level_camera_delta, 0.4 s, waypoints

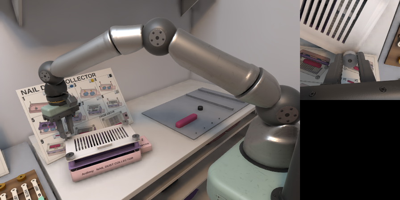R -322 373 614, 0 100 0, -54 0 -84, 24. Base. Camera 492, -2 39 92, 100 5 0

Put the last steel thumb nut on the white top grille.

R500509500500500500477 B500500500
